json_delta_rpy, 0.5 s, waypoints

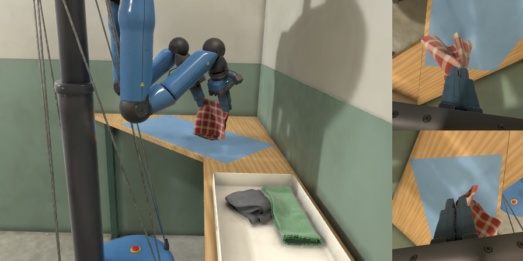R 390 -126 992, 34 19 -92, -80 -47 -39, 6. L 332 -24 992, 37 -15 -92, 82 51 25, 3. Base. Camera -113 -1177 1241, 33 90 -28, 94 -34 2

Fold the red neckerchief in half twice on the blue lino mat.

{"right": {"position": {"x": 0.0, "y": -2.4, "z": -0.3}, "rotation": {"roll": 0.2, "pitch": 0.0, "yaw": 0.0}, "grip": 0.06}, "left": {"position": {"x": -0.1, "y": -2.1, "z": 0.0}, "rotation": {"roll": 0.2, "pitch": 0.0, "yaw": 0.0}, "grip": 0.06}, "base": {"forward": 11.8, "left": -86.7, "turn_left": -13.6}}
